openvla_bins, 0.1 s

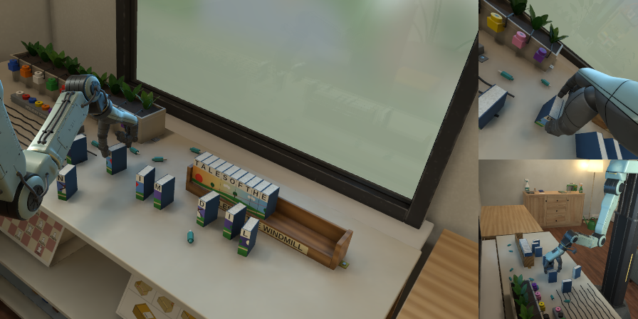R -369 -37 1419, -13 85 52, 62 -34 71, 43, tips 20 13 149, 19 98 150, 8 53 89, -13 48 80. Base. Camera 1591, 12 -85 -52

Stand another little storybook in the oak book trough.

128 128 128 128 128 128 70 128 128 128 128 128 128 128 128 128 128 128 128 128 128 128
